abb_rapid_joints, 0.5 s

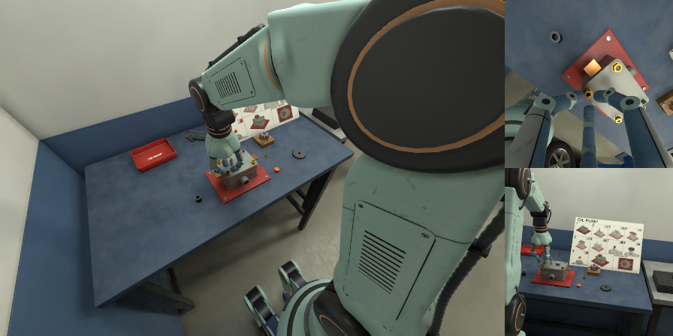R joints -5 1 108 -4 58 80, 408 28 117, 4 -3 -100, 30 -95 4, 19, tips 0 -17 146, 14 9 146, -15 9 146. Torso joints 157. Camera 47 167 554, 55 -36 -76, -55 -84 0
MoveAbsJ [-5.4,1.5,107.7,-3.8,57.6,79.7], vmax, fine, tool0;
g_MoveTo 18.5;
Set_thumb [0.0,-17.3,146.4];
Set_index [14.4,8.5,146.1];
Set_middle [-15.3,8.9,146.4];
Set_torso [157.0];

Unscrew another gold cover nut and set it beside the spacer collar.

MoveAbsJ [-5.2,2.6,109.6,-3.5,54.2,145.8], vmax, fine, tool0;
g_MoveTo 18.7;
Set_thumb [0.0,-17.0,146.7];
Set_index [14.7,8.8,146.2];
Set_middle [-14.8,8.2,146.5];
